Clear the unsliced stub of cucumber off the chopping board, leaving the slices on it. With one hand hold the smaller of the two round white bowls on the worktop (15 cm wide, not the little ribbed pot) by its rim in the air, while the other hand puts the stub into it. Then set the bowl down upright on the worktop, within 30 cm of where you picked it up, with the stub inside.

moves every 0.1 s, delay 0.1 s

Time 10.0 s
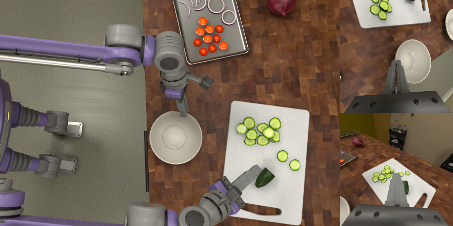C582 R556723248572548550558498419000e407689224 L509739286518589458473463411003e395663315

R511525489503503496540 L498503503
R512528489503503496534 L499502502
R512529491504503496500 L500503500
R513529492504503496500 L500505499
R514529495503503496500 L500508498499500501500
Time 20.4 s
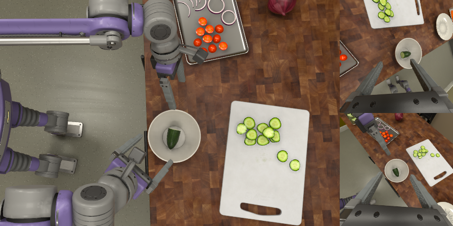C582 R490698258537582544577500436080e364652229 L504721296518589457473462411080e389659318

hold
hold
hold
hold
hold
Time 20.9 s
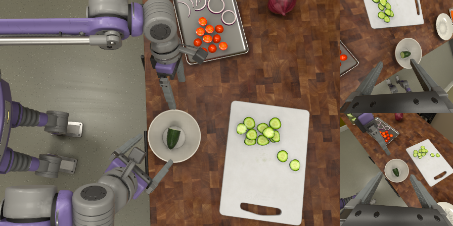C582 R490698258537582544577500436080e364652229 L503721296518589457473462411080e389659318

hold
hold
hold
hold
hold
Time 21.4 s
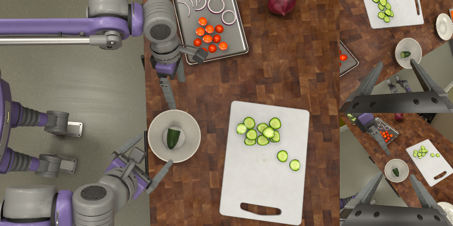C582 R490698258537582544577500436080e364652229 L503721296518589457473462411080e389659318

done
